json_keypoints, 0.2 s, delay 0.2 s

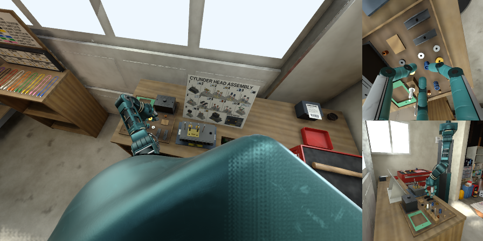R 525 -144 961, -1 0 -100, 29 96 0, 30, tips 0 -23 153, 20 12 153, -20 11 153. Base. Head -39 61. Camera 81 -41 1714, 37 -30 -88, -63 -77 0
{"arm": {"points": [525.5, -143.4, 1080.7, 517.4, -167.6, 960.8, 532.0, -119.8, 960.6], "thumb": [0.0, -23.3, 152.5], "index": [20.5, 11.8, 152.9], "middle": [-19.8, 11.5, 152.6]}, "base": [0.0, 0.0, 0.000], "head": [-0.687, 1.070]}

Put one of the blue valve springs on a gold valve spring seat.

{"arm": {"points": [539.4, -124.2, 1051.3, 534.1, -148.1, 931.2, 544.3, -99.1, 931.5], "thumb": [0.0, -22.7, 152.5], "index": [20.6, 11.3, 153.0], "middle": [-20.2, 11.1, 152.5]}}
